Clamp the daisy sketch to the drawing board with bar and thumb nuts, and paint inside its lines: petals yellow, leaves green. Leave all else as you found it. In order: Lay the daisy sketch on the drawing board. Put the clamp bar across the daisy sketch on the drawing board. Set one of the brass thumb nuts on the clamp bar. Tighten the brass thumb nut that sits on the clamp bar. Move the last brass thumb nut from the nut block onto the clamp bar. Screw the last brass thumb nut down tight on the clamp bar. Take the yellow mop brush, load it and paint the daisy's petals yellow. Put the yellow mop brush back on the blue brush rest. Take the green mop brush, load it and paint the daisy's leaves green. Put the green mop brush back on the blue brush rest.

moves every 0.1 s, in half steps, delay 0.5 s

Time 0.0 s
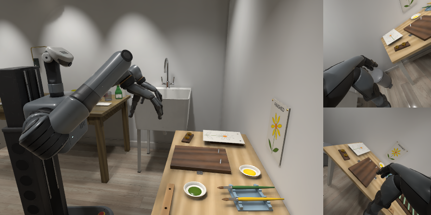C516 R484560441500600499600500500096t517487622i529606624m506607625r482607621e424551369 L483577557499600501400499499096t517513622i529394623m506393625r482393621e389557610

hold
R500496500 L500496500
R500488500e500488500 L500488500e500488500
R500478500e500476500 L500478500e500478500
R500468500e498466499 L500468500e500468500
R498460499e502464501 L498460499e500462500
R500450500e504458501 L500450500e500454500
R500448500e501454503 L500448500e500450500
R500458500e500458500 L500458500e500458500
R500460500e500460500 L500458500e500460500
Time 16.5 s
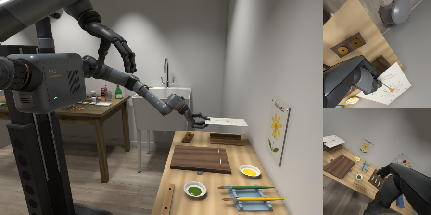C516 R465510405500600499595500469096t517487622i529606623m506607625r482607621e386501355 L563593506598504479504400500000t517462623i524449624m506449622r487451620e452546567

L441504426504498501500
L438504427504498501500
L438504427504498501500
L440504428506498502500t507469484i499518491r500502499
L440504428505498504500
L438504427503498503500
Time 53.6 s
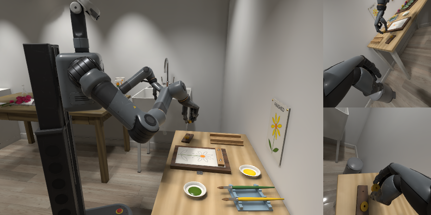C516 R540592509499600500579501561020t517528624i525565625m506564624r486543556e484564416 L494585599500600500419500558014t516469624i525438625m506438625r486438621e405575584

R538502429502464501500i499491497
R538506429502464501500
R538512429500464500500
R538516429500466500500
R534524438500472500500
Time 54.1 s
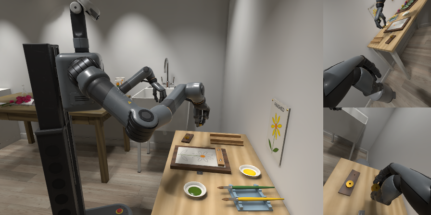C516 R552589487498600499552501585019t517529623i525565625m506564624r486543556e484554399 L494585599500600500419500558014t516469624i525438625m506438625r486438621e405575584

R529530447500480500500
R523534457500488500500
R517534466498494499500
R512534475t501511497i499492498m500496499
R510530478t501509498i499493498m500497499
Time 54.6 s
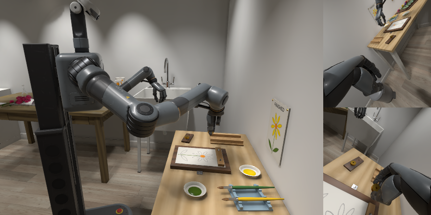C516 R562593468498600500523501597019t517528623i525565625m506564624r486543556e486548396 L494585599500600500419500558014t516469624i525438625m506438625r486438621e405575584

R507518488500500500500
hold
hold
hold
hold
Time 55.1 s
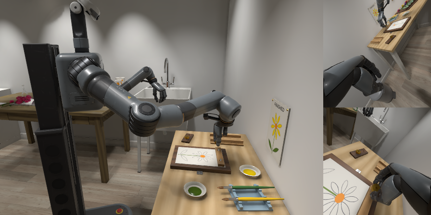C516 R567602458498600499517501599020t517528623i525565625m506564624r486543556e487549398 L494585599500600500419500558014t516469624i525438625m506438625r486438621e405575584

R501504498498500499500
R501508496497500501500
R501506496497500501500
hold
hold
R498500499
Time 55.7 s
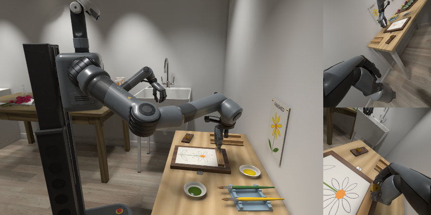C516 R567603458498600499517501599020t517528624i525565625m506564624r486543556e487550399 L494585599500600500419500558014t516469624i525438625m506438625r486438621e405575584

hold
R498502499502500501500
R500504500504500501500
R500506500
R500506500
R500506500
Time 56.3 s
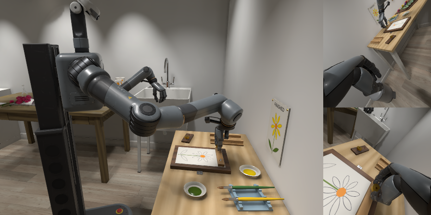C516 R567604457497600497517503598020t517528624i525565625m506564624r486543556e487550399 L494585599500600500419500558014t516469624i525438625m506438625r486438621e405575584

R498506499
R498504499
hold
Rt502512497i499492498m500496498
Rt502513497m500495498
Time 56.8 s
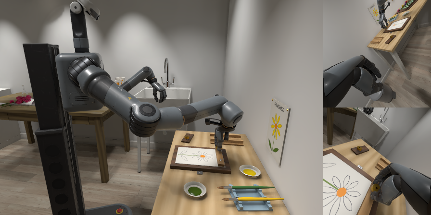C516 R567606457497600499517501599020t516528623i525565625m506564624r486543556e487550399 L494585599500600500419500558014t516469624i525438625m506438625r486438621e405575584

Rt502514497i499491498
R498500499500508500500
R498500499501516498500
R498500499501522498500t503514496
R500500500501524498500
R501500498500524496500
R501500498500526496500
R501500498501540498500
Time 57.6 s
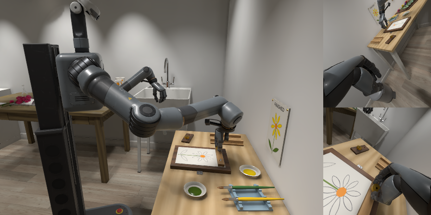C516 R567606457497600499521501598020t516528624i525564625m506564624r486543556e485551398 L494585599500600500419500558014t516469624i525438625m506438625r486438621e405575584

R501500498500556500500
R501502498497572501500
R500502500497582501500
R500502500500588500500
R500502500500588500500
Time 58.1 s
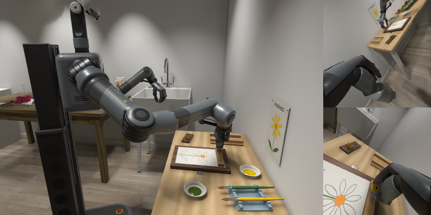C516 R567606457500600500544500590019t516529623i525565625m506564624r486543556e480553393 L494585599500600500419500558014t516469624i525438625m506438625r486438621e405575584

R500502500500578500500
R500502500498562499500t502510498i499493498m500496499
R500500500498536499500t501503499i500498499m500499499
Rt500499500i500501500m500501500
R501502498500502500500t500499500i500501500m500501500
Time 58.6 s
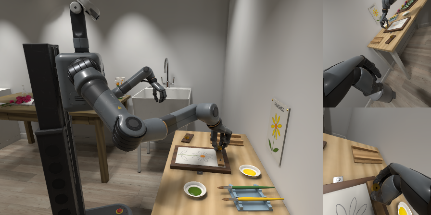C516 R567606458499600500589501545019t517529623i525565625m506564624r486543556e474560392 L494585599500600500419500558014t516469624i525438625m506438625r486438621e405575584

Rt500499500i500502500m500502500
R500500500t500498500i500503500m500503500
Rt500495500i501506500m500505500r500499502
Rt500496500i500504500r500499505
Rt500498500r500498506
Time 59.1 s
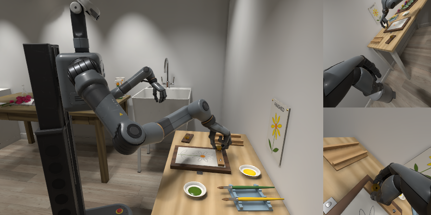C516 R567606458500600500600500501022t517527624i525566625m506565624r486543556e473566400 L494585599500600500419500558014t516469624i525438625m506438625r486438621e405575584

Ri500499499r500498506
Rr500499505
hold
Rr500500502
hold
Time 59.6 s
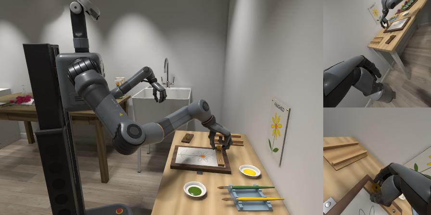C516 R567606458500600500600500501032t517523624i526572625m506570624r487542560e473566400 L494585599500600500419500558014t516469624i525438625m506438625r486438621e405575584

Rr500500501
hold
R502498501499500491500
R506498502500500483500
R514498509501500487500
R524498520
R531500520
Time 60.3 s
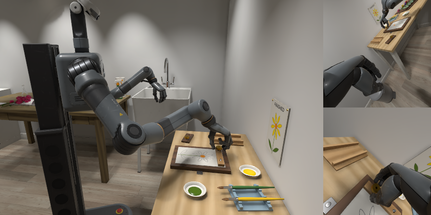C516 R567606458500600500600500501031t517523624i526570624m506570624r487540566e473566400 L494585599500600500419500558014t516469624i525438625m506438625r486438621e405575584

R531502514t502508499
R532502501t501511499
R528502489t500512498
R517500477t498510498
R507500471t497506499
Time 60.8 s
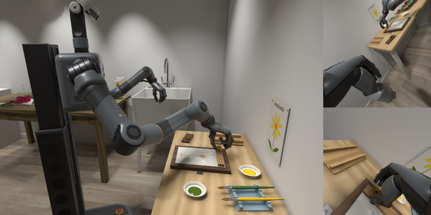C516 R570606460508600500600492501038t515516624i526570624m506570624r487540567e473567401 L494585599500600500419500558014t516469624i525438625m506438625r486438621e405575584

R493502467t496502500 L501498498
R484502468t496498501
R476504474t495494501
R472504485t496490502e481500476 L498500499
R471506497t497487502e484502481
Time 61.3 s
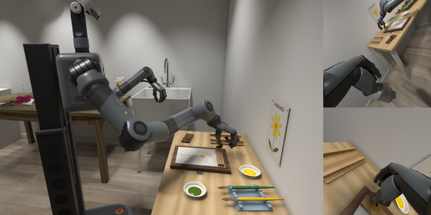C516 R577606461508600500600492501027t520527623i526570624m506570624r487540567e477566405 L494585599500600500419500558014t516469624i525438625m506438625r486438621e405575584

R472504511500500500500t499486502
R482504519t501489502
R494500528t503493501 L499498502
R505500527t503500500 L497500501
R513500528
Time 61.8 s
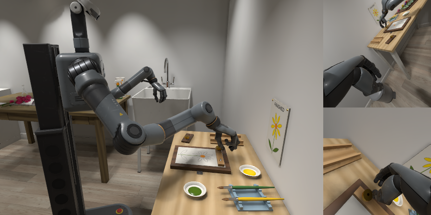C516 R573605453509600500600491501023t515531622i526570624m506570624r487540567e472566398 L495585599500600500419500559014t516469624i525438625m506438625r486438621e405575584

R522500521t503506500 L500500500
R527500513t503509500 L503500499
R529500498t502511499
R526500488t500512499 L503500499
R517500477t499510498
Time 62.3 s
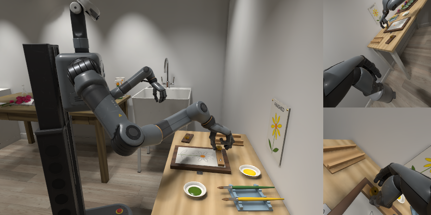C516 R570606458509600500600491501038t515516624i526570624m506570624r487540567e472567400 L494585599500600500419500558014t516469624i525438625m506438625r486438621e405575584

R507500471t497507499
R496502466 L501498498
R485502466t495498500
R476504474t495494501
R470506482t495490502
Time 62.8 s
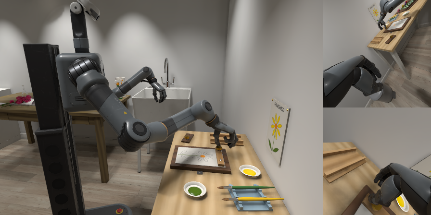C516 R577606461509600500600491501030t520524624i526570624m506570624r487540567e477566405 L494585599500600500419500558014t516469624i525438625m506438625r486438621e405575584

R469506497t497487502 L497500501
R472504511t498485502
R482502519t500488502
R494502528t502492501e507500509 L499500502
R504502529t503498500 L497500501
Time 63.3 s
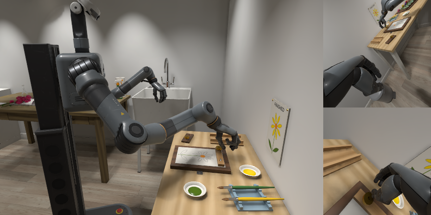C516 R575605454509600500600491500019t517535621i526570624m506570624r487540567e473566399 L495585599500600500419500558014t516469624i525438625m506438625r486438621e405575584

R513500527t503503500
R523500519t503506500
R528498511t503508500 L503500499
R529500498t502511499
R526500488t501512499
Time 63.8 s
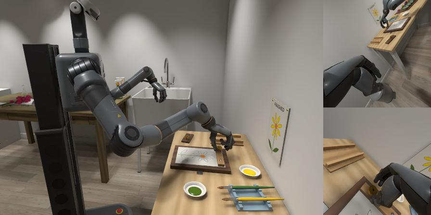C516 R570606457509600500600491501036t513518624i526570624m506570624r487540567e472567399 L495585599500600500419500558014t516469624i525438625m506438625r486438621e405575584

R517500477t499511498
R507500471t497508499
R495502464 L501500498
R486502465t495499500
R476504474t495494501 L501498498
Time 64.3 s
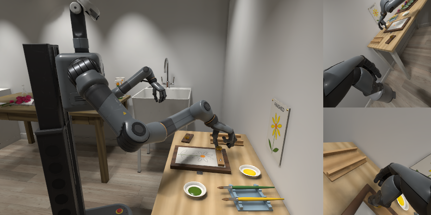C516 R575606462509600500600491501037t519517624i526570624m506570624r487540567e476566404 L494585599500600500419500558014t516469624i525438625m506438625r486438621e405575584

R470504482t495490501
R469506497t497487502 L497500501
R472504511t499486502 L497500501
R482504519t500488502
R490502526499500502500t502492501 L499500502
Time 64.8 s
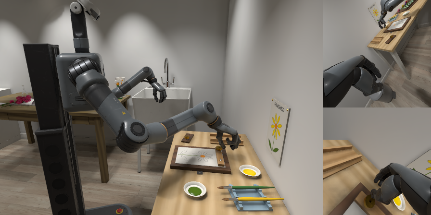C516 R576606456509600500600491501020t519534622i526570624m506570624r487540567e475566401 L495585599500600500419500558014t516469624i525438625m506438625r486438621e405575584

R488502519500500511500t503496501
R485500505500500517500t503499501
R490500498499498513500t502503500
R495500496t501505499
Rt500505499
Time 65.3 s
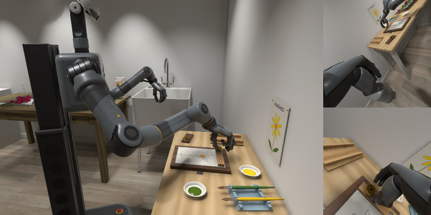C516 R570606455509600500600491500033t513521623i526570624m506570624r487540567e471567398 L495585599500600500419500559014t516469624i525438625m506438625r486438621e405575584

hold
R500500500501502498500
R503500499499502491500
R506498500500500483500e491502490
R515498510501500487500
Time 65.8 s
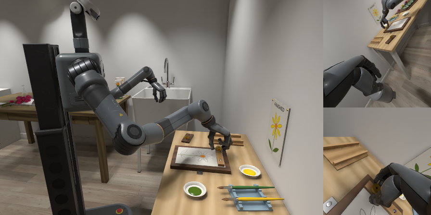C516 R567607458500600500600500501034t517520624i526570624m506570624r487540567e473567400 L494585599500600500419500558014t516469624i525438625m506438625r486438621e405575584

R524500520
R530500522t501503500
R533500515t502507500
R532500501t501511499
R527500487t500512499
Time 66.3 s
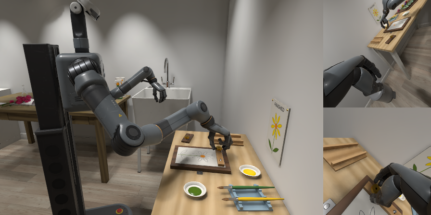C516 R569606458508600500600492501032t516522623i526570624m506570624r487540567e472567399 L494585599500600500419500558014t516469624i525438625m506438625r486438621e405575584

R517500477t498510498
R507500471t496506499
R496502466 L501498496
R485502466t495498500
R475504475t496494501
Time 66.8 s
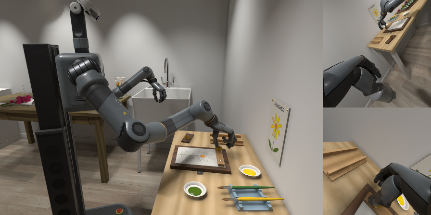C516 R576606462508600500600492501034t520520624i526570624m506570624r487540567e477566405 L494585599500600500419500558014t516469624i525438625m506438625r486438621e405575584

R471504487t496490502 L498500499
R471504497t498488502 L497500501
R473504509t499487502
R482502519t501489501
R494500528t502493501 L497500501
